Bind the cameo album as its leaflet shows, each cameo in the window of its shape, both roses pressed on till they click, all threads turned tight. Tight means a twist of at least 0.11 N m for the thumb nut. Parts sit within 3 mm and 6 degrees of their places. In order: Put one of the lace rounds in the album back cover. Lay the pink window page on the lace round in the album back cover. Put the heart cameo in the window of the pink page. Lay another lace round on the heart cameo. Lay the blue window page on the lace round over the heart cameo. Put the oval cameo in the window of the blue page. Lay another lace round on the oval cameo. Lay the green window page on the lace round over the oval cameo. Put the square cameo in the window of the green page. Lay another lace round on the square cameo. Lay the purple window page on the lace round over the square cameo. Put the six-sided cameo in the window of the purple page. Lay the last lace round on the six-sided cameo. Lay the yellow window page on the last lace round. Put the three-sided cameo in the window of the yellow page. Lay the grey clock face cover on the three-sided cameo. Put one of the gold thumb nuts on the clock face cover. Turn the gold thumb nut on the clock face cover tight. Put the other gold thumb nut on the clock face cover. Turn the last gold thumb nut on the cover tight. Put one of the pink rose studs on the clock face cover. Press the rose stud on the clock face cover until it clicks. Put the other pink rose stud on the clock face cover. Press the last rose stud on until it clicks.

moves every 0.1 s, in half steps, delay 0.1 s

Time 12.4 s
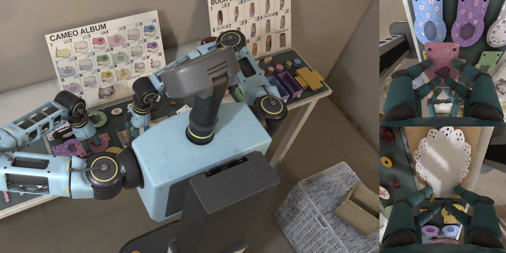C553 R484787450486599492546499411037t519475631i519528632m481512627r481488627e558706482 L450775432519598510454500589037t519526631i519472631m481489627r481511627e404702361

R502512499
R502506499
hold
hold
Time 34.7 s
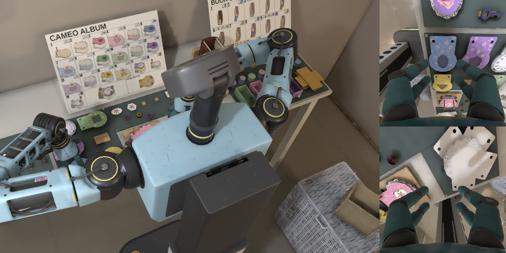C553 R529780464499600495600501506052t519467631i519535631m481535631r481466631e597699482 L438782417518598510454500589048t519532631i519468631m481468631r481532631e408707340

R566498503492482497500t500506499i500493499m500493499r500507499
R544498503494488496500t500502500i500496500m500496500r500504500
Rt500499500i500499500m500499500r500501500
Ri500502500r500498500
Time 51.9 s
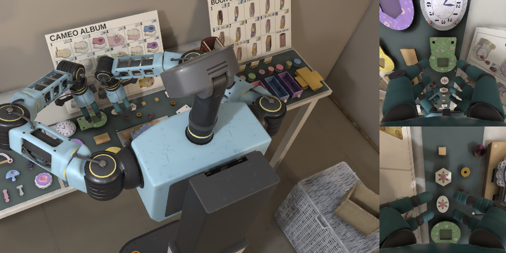C553 R468791484520597510546500411031t519477609i519524609m481523609r481477609e530714464 L443782469519598510454500589048t519532631i519468631m481468631r481532631e412706393

hold
hold
L504498498
hold
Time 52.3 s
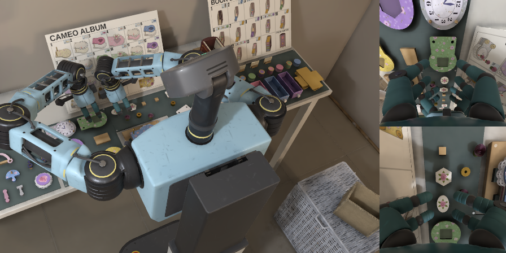C553 R468791484520597510546500411031t519477609i519524609m481523609r481477609e529714464 L443782469519598510454500589048t519532631i519468631m481468631r481532631e412706394

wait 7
R505498497
hold
R506498499
hold
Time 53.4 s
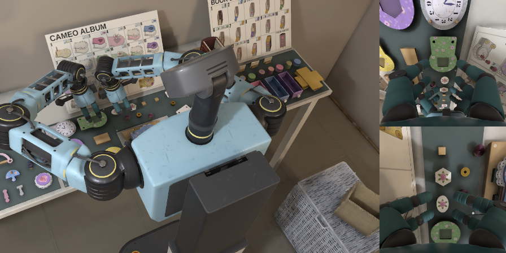C553 R468791484520597510546500411031t519477609i519524609m481523609r481477609e530714464 L443782469519598510454500589048t519532631i519468631m481468631r481532631e412706394

hold
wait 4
R504506498
R504514498
R504524498
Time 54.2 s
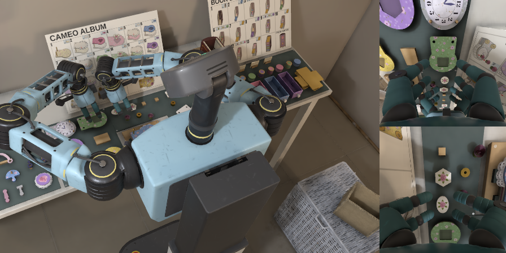C553 R469791484520597510546500411031t519477609i519524609m481523609r481477609e530714465 L443782469519598510454500589048t519532631i519468631m481468631r481532631e412706394

R504530500
R504528500
R504522498
R504514498
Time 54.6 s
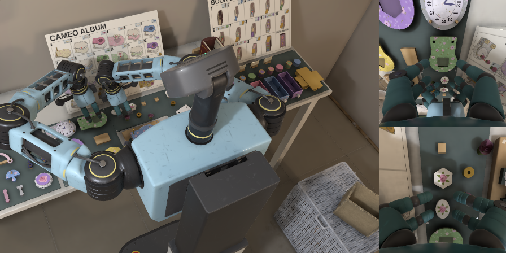C553 R469796484520597510546500411031t519477609i519524609m481523609r481477609e529717463 L443782469519598510454500589048t519532631i519468631m481468631r481532631e412706394

hold
hold
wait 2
Rt500505500i500495500m500495500r500505500
R504500498
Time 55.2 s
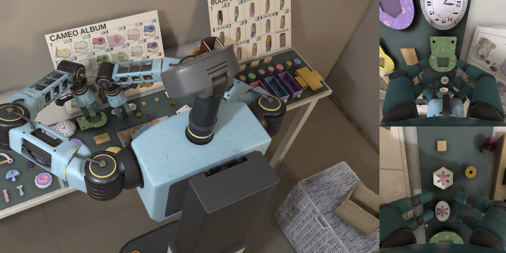C553 R469797484520597510546500411031t519477609i519524609m481523609r481477609e529718463 L443782469519598510454500589048t519532631i519468631m481468631r481532631e412706394

Rt500505500i500495500m500495500r500505500
Rt500505500i500495500m500495500r500505500
Rt500505500i500495500m500495500r500505500
Rt500505500i500495500m500495500r500505500
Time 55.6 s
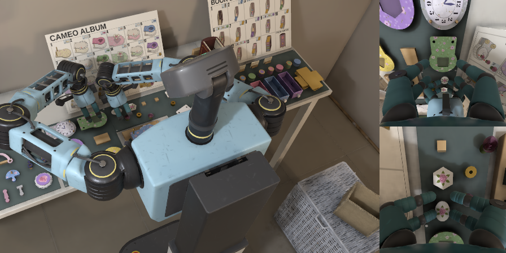C553 R469798484520597510546500411019t519483609i519518609m481518609r481482609e529718462 L443782469519598510454500589048t519532631i519468631m481468631r481532631e412706394

Rt500505500i500495500m500495500r500500501
R504498498t500504500i500495500m500500499r500500499
R504484500t500499500i500499500m500498499r500502499
R506468499t500500499i500499498m500496497r500505497
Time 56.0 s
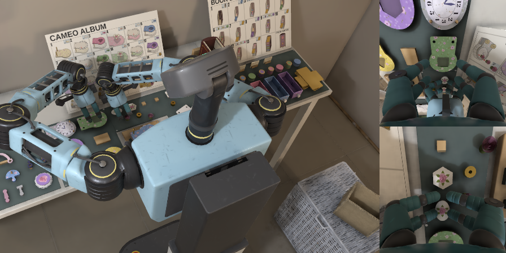C553 R469797484520597510546500411007t519489609i519512609m481516610r481483610e529718463 L443782469519598510454500589048t519532631i519468631m481468631r481532631e412706394

R521444492t500501498i500498497m500494496r500507496
R539432480
R573442466i500498499
R600462455
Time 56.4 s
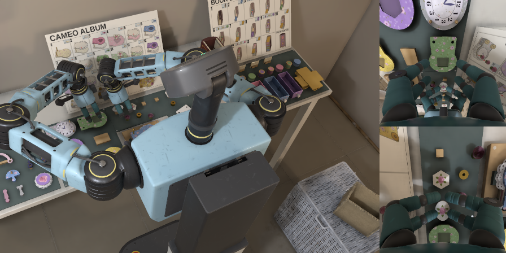C553 R471790483520597511546501411005t519490607i519511606m481516610r481483610e533712468 L443782469519598510454500589048t519532631i519468631m481468631r481532631e412706394

R621482447499502498500
R628494443
R629498440e593464539
R627500441e587470531 Le503496505
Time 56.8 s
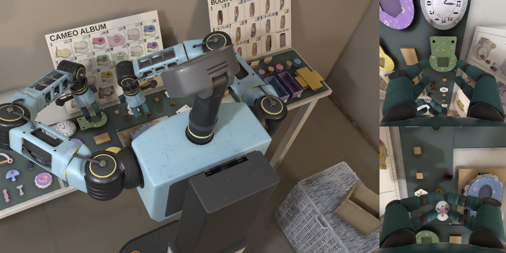C553 R488786476519597512546502411003t519490607i519510606m481516610r481483610e549704478 L443782469519598510454500589048t519532631i519468631m481468631r481532631e412706394

R618502446
R603506451
R576516464
R547524477
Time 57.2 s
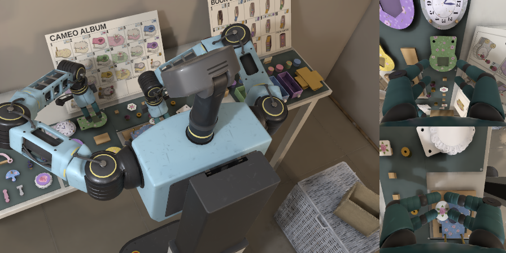C553 R507786467519598512546502411003t519490607i519509606m481516610r481483610e562699483 L443782469519598510454500589048t519532631i519468631m481468631r481532631e412705394

R523522488
hold
hold
hold
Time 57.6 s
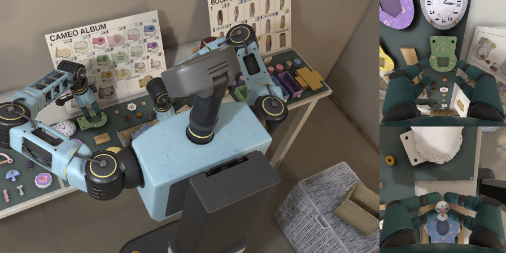C553 R513789464520597511546501411003t519490607i519509606m481516610r481483610e565701484 L443782469519598510454500589048t519532631i519468631m481468631r481532631e412705394

hold
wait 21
R499500498
R493500495
R484502490
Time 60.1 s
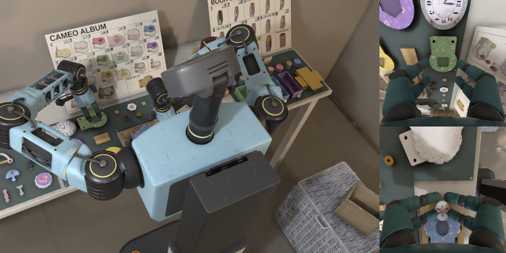C553 R513790464520597511545500411003t519490607i519509606m481516610r481483610e565701484 L443782469519598510454500589048t519532631i519468631m481468631r481532631e412705394

R471502483499500503500
R460504478
R454506474497500504500
R454508476
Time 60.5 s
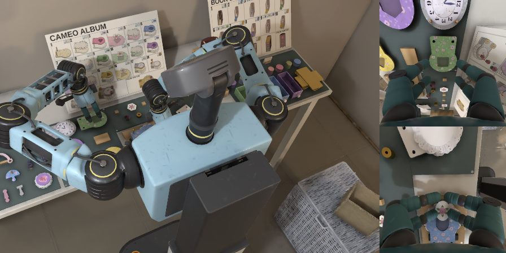C553 R509790462520598510545500411003t519490607i519509606m481516610r481483610e561702483 L443782469519598510454500589048t519532631i519468631m481468631r481532631e412705394

R466510481
R479512488499500503500
R490510494
hold
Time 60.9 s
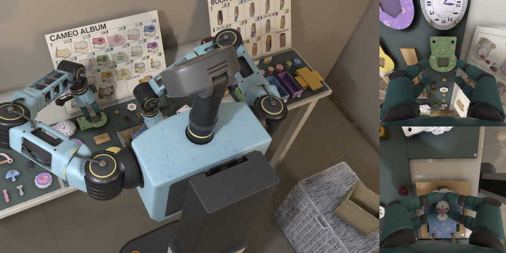C553 R502792459519598509545499411003t519490607i519509606m481516610r481483610e555705481 L443782469519598510454500589048t519532631i519468631m481468631r481532631e412705394

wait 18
R504500498
hold
hold
hold
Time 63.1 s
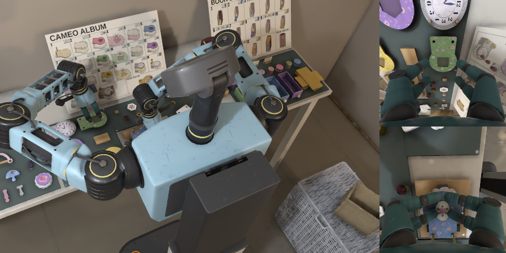C553 R502793459518598509545500411003t519490607i519509606m481516610r481483610e555705481 L443782469519598510454500589048t519532631i519468631m481468631r481532631e412705394

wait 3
Rt500499501i500502501m500495497r500505497
R502500499t500494502i500507502m500500498r500500498
Rt500489502i500512502m500506499r500495499
Rt500489501i500512502m500507499r500494499
R502500499m500507500r500494500
R502498499
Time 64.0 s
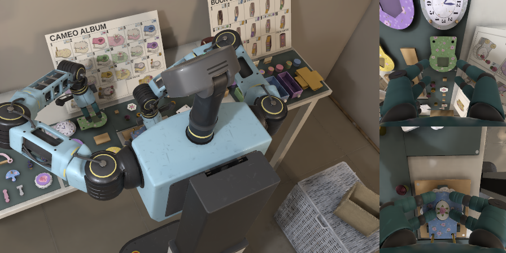C553 R502793459518598509545500411023t519480609i519519608m481520609r481480609e555705481 L443782469519598510454500589048t519532631i519468631m481468631r481532631e412705394

R502486499m500501500
R502470499t500499500
R502450499
R504438498
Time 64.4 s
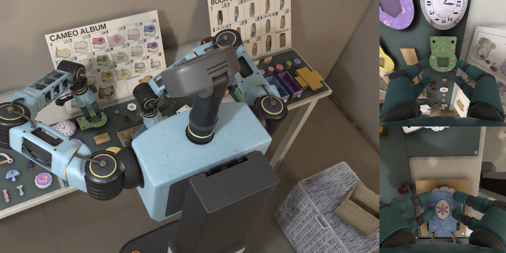C553 R502791459518598509545500411030t519477609i519523609m481523609r481477609e555704481 L443782469519598510454500589048t519532631i519468631m481468631r481532631e412705394

R504440498
R504452498
R502470499 L502498499
hold
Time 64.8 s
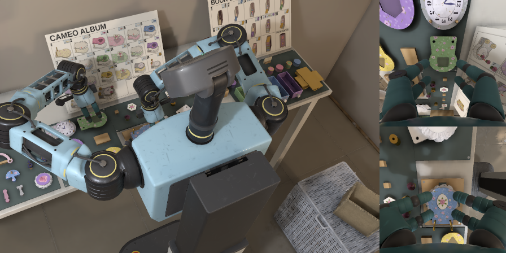C553 R502782459518598509545500411030t519477609i519523609m481523609r481476609e558699482 L443782469519598510454500589048t519532631i519468631m481468631r481532631e412705394

hold
hold
hold
Rt500499503i500502503m500502503r500499503
Rt500490513i500511513m500511513r500490513
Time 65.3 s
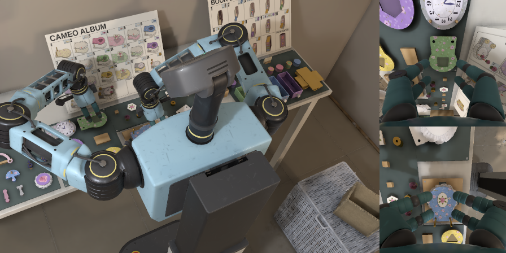C553 R502780459518598509545500411030t519477609i519523609m481523609r481476609e558699482 L443782469519598510454500589048t519532631i519468631m481468631r481532631e412705394

Rt500476520i500526521m500526521r500474521
Rt500464518i500534519m500534519r500466519
Rt500469509i500531510m500531510r500469510
Ri500520503m500521503r500480503
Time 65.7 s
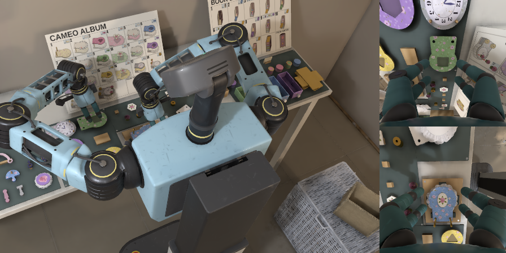C553 R502780459518598509545500411077t519452629i519546629m481545628r481454628e558699482 L443782469519598510454500589048t519532631i519468631m481468631r481532631e412705394

Ri500510500m500510500r500490500
Rt500498500
hold
R509500500501492502500t500512500i500488500m500488500r500512500
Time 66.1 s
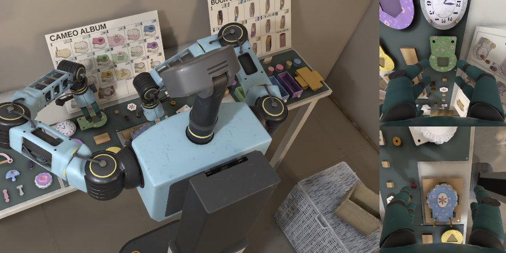C553 R502780459518598509545500411112t519434631i519566631m481566631r481434631e558699482 L443782469519598510454500589048t519532631i519468631m481468631r481532631e412705394

R518500500499480503500r500512500
R533498504498458505500t500510499m500489499r500511499
R549498505495434507500t500510499i500491499m500490499r500510499
R564498508493412508500t500511500i500490500m500489500r500511500e585482514
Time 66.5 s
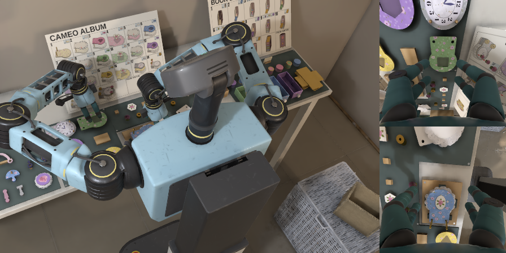C553 R505780459515598511558500418091t519447631i519554632m481553631r481447631e561698482 L443782469519598510454500589048t519532631i519468631m481468631r481532631e412705394

R578500513490396507500t500512500i500490499m500488500r500512500e603482509
R586500515487386506500t500512500i500489500m500488500r500512500e620484503
R589500518487382504500t500511500i500489500m500488500r500512500e631490495
R591498522485380501500t500505500i500488500m500495500r500505500e629494485
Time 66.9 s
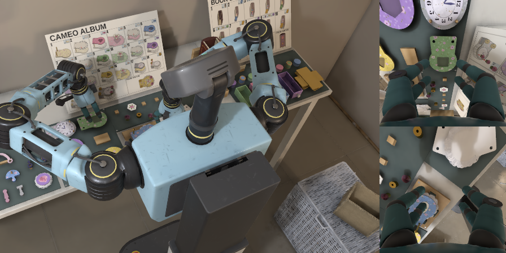C553 R517780462504599511594500465064t519462631i519542631m481540631r481460631e577695484 L443782469519598510454500589048t519532631i519468631m481468631r481532631e412705394

R591498526486380498500t500504500i500495500m500495500r500505500e629498476
R588500530485378496500i500495500m500496500r500504500e616502469
R588500532487378496500t500503499i500497499m500495499r500505499e611518463
R585500536487378493500t500507499i500490499m500490499r500510499e595522462
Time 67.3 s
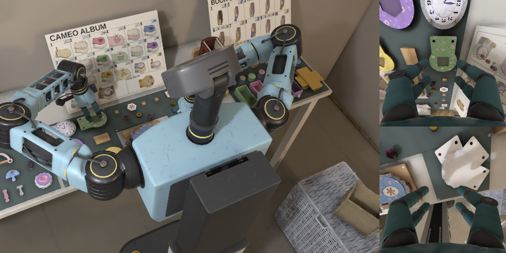C553 R532780466499600503595500532051t519467631i519534631m481534631r481466631e599695481 L444782469519598510454500589048t519532631i519468631m481468631r481532631e412705394

R583500537488380490500t500501500i500499500m500499500r500501500e586532462
R577500538492384488500t500498500e564530466
R570500537494392487500e547520472
R558500531496410488500
